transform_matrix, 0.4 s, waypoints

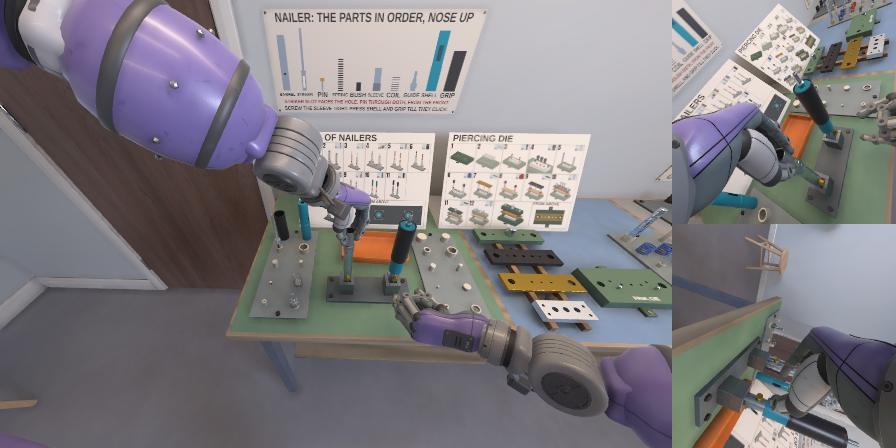R 434 -89 886, 87 37 -34, -39 92 0, 18, tips 15 24 124, 15 70 126, 6 44 74, -10 40 66. L 490 42 981, -1 1 -100, -83 56 1, 11, tips 15 -34 124, 24 -59 125, 6 -59 125, -10 -43 56. Base. Head 10 42. Camera 176 14 1296, 73 13 -67, 17 -99 0
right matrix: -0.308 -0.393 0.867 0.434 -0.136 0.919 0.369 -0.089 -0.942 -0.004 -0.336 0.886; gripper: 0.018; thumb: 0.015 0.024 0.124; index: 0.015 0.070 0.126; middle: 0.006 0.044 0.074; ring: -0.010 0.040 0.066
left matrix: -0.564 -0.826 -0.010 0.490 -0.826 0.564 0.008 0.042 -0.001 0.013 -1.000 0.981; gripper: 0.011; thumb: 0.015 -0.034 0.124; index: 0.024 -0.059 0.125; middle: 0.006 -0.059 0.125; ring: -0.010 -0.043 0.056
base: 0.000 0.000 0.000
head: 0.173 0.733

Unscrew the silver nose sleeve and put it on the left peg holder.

right matrix: -0.308 -0.393 0.866 0.434 -0.136 0.919 0.369 -0.089 -0.941 -0.004 -0.337 0.885; index: 0.015 0.069 0.126
left matrix: 0.197 -0.980 -0.004 0.492 -0.980 -0.197 -0.003 0.042 0.003 0.004 -1.000 0.981; gripper: 0.000; thumb: 0.017 -0.047 0.120; index: 0.023 -0.054 0.123; middle: 0.006 -0.053 0.123
